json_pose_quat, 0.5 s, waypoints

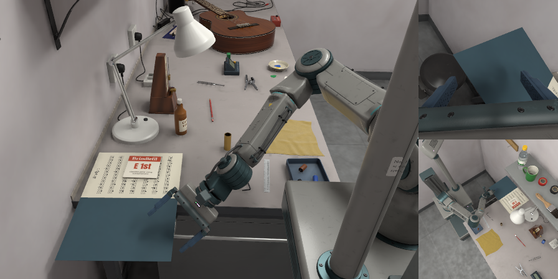R 126 500 40, -33 72 -61, 45 69 57, 110. Camera -464 377 756, 81 3 -59, 4 -100 1
{"arm": {"position": [0.126, 0.500, 0.040], "rotation": [0.248, -0.155, -0.885, -0.364], "gripper": 0.110}}

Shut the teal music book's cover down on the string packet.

{"arm": {"position": [0.104, 0.542, 0.030], "rotation": [0.253, -0.159, -0.883, -0.362]}}
